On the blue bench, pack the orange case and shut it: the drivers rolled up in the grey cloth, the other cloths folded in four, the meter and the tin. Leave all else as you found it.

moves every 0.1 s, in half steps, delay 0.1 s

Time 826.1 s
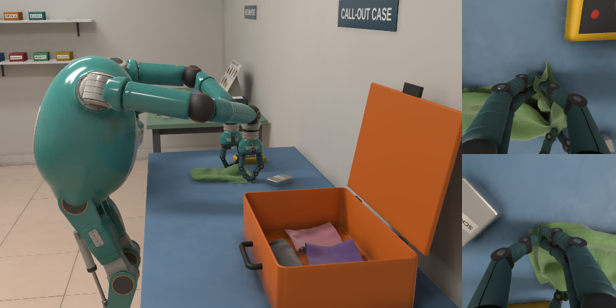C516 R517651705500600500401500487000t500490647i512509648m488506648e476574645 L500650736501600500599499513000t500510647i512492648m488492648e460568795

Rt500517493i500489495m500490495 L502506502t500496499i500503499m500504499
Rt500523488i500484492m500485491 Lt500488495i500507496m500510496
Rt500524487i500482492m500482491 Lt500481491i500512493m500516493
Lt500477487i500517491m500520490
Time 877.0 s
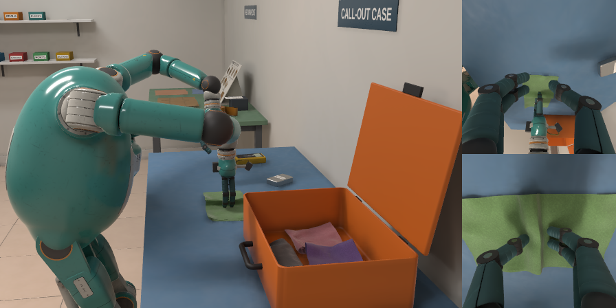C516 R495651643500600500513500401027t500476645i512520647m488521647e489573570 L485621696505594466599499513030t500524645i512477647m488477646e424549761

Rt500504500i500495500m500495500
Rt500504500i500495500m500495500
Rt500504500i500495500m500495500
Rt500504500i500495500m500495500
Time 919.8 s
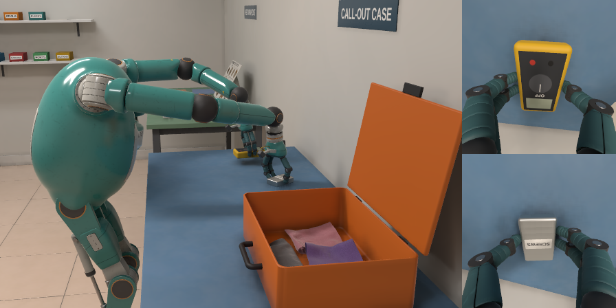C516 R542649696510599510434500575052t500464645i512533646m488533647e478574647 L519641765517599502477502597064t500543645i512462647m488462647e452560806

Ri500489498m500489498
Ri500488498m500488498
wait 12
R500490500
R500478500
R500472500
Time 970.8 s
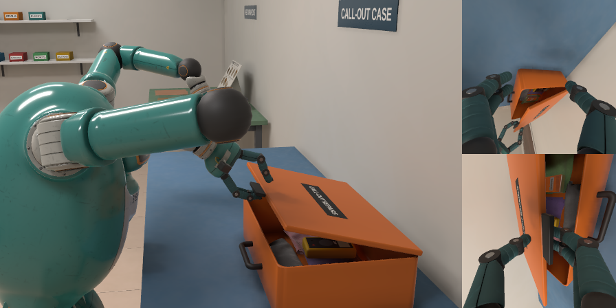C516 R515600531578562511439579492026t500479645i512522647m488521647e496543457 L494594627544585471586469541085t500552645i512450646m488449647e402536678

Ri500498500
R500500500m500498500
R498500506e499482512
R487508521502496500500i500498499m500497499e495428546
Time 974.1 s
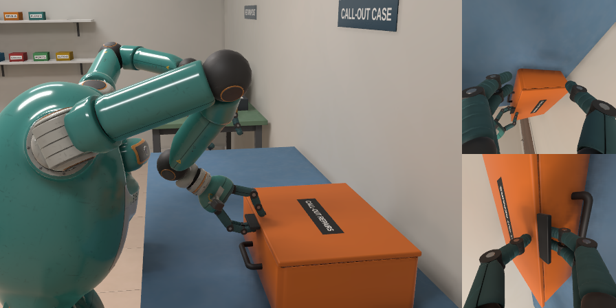C516 R511620530578561510439579492023t500479646i512519647m488519646e496529483 L494594627544585471586469541085t500552645i512450646m488449647e402536678

R500506500
R500504500
R500504500
R500506500
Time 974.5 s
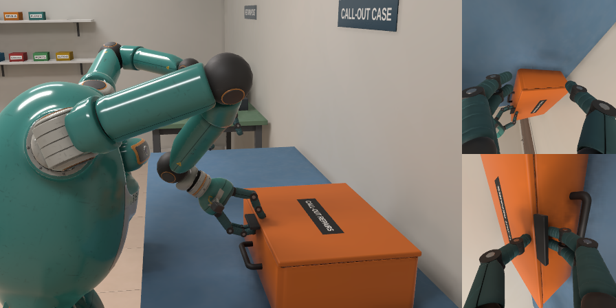C516 R511621530578561511439579492024t500479646i512520647m488520646e497530483 L494594627544585471586469541085t500552645i512450646m488449647e402536678

R500506500
R500508500
R500508498
R502508498t500503499
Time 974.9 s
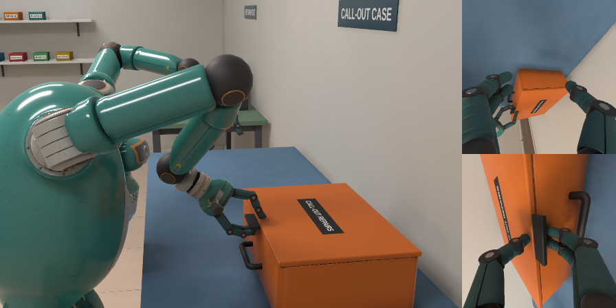C516 R511622530579561511440579492026t500477646i512520647m488520646e497531483 L494594627544585471586469541085t500552645i512450646m488449647e402536678

R502510500
R502500500500500500500t500505499
R502498500500500502500
Rt500506499
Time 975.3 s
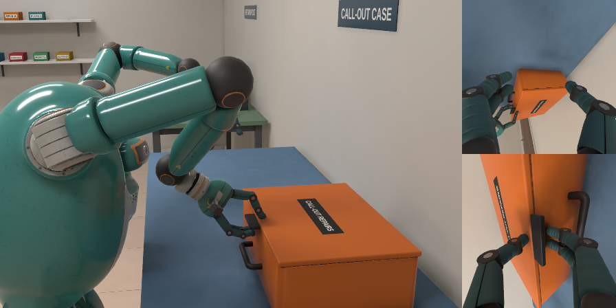C516 R511622530579560511440580492027t500476646i512520647m488520646e497532483 L494594627544585471586469541085t500552645i512450646m488449647e402536678

Rt500505499
Rt500505499
Rt500505499
R500504498t500502499i500503500m500503500
R498502498498500506500t500495499i500509500m500509500
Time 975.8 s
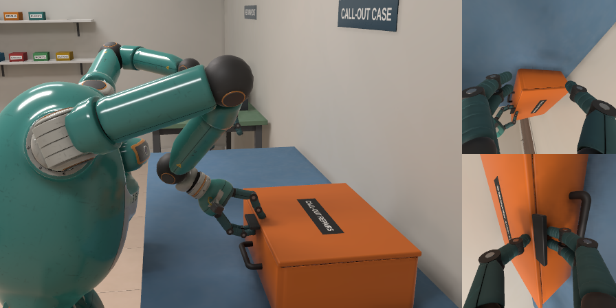C516 R511621530579561511440579492025t500478646i512520647m488520646e497531483 L494594627544585471586469541085t500552645i512450646m488449647e402536678

R494502498497500510500t500493499
R492500500497500512500t500494500
R492496500497500512500t500495500
R492496500499500512500t500498500
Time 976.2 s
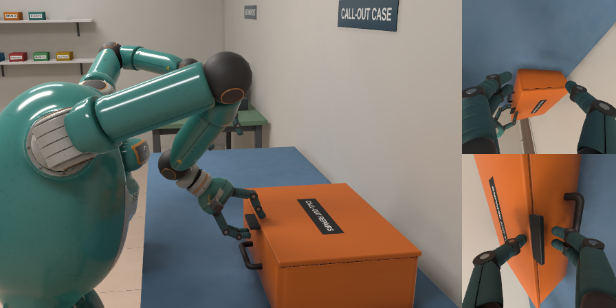C516 R510622530574566509434575491040t500471645i512529647m488528646e496529481 L494594627544585471586469541085t500552645i512450646m488449647e402536678

R492496500499500512500t500499500
R490494497497500514500
R486490495497500516500e485470483
R484488495499500518500e481466481
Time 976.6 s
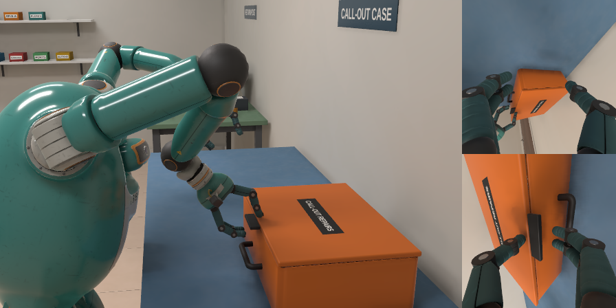C516 R507620529567573508427568490042t500470645i512529647m488529646e495525478 L494594627544585471586469541085t500552645i512450646m488449647e402536678

R482488495499500518500e483474477
R484488493497500518500e483476477
R484488493497500518500e481474483
R484486495497500516500e483476481
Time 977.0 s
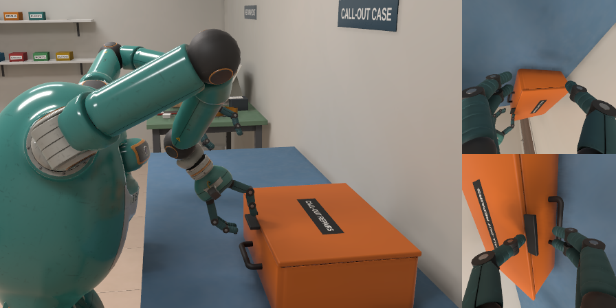C516 R504618528557582507419558489043t500470645i512529647m488529646e491519473 L494594627544585471586469541085t500552645i512450646m488449647e402536678

R484488497499500516500e485484481
R490492497499500512500e489486483
Re494492496
hold
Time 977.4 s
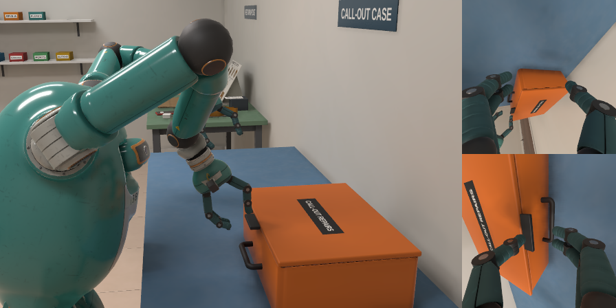C516 R501616527549587506414549488043t500470645i512529647m488529646e488515469 L494594627544585471586469541085t500552645i512450646m488449647e402536678

hold
R497486488500500506500t500497500i500503500m500503500
R491470475499500514500t500489500i500512500m500512500 L500500500
R488464469499500516500t500481500i500519500m500520500
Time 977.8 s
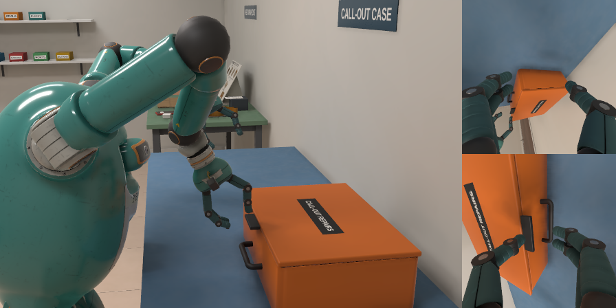C516 R500614525546589506412546488045t500468645i512530647m488530646e486514467 L494594627544585471586469541085t500552645i512450646m488449647e402536678

R486466469499500516500t500483500i500517500
R488466471497500518500t500489500
R490466473497500518500e463482456
R490464473499500516500e462488458
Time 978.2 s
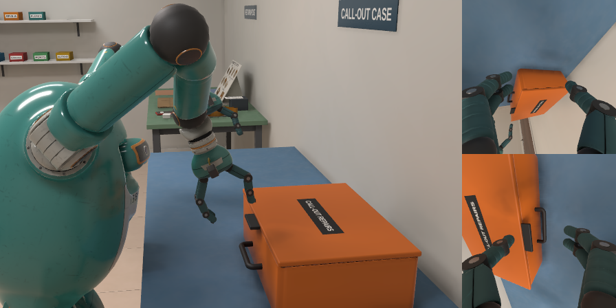C516 R497606518535594504407535487081t500450645i512548647m488548647e478509455 L494594627544585471586469541085t500552645i512450646m488449647e402536678

R488464471499502516500e465494456
R488466469497502516500
R490470473497500516500
R495480486499500510500
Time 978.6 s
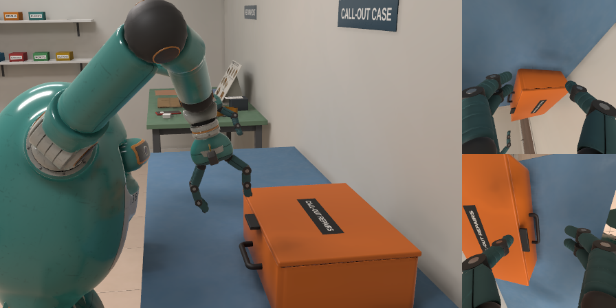C516 R495598512523597503404524488083t500450645i512549647m488549646e470507445 L494594627544585471586469541085t500552645i512450646m488449647e402536678

hold
R500500500
hold
hold
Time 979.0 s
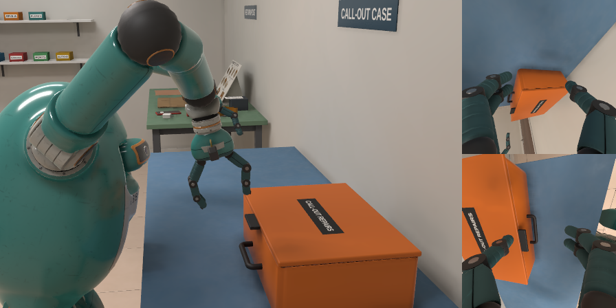C516 R494596511521598503403521488083t500450645i512549647m488549646e468508442 L494594627544585471586469541085t500552645i512450646m488449647e402536678

hold
hold
hold
hold
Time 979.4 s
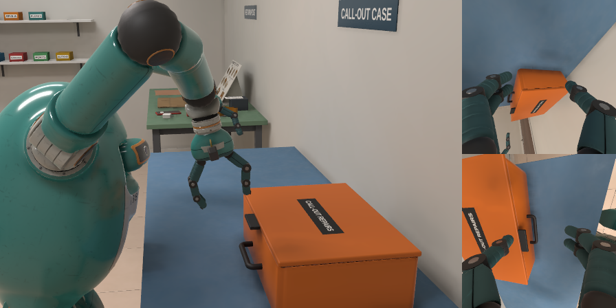C516 R494597511521598503403521488083t500450645i512549647m488549646e468508442 L494594627544585471586469541085t500552645i512450646m488449647e402536678

hold
hold
hold
hold
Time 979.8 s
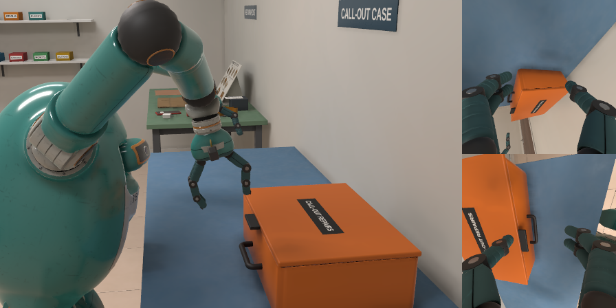C516 R494597511521598503403521488083t500450645i512549647m488549646e468508442 L494594627544585471586469541085t500552645i512450646m488449647e402536678

done
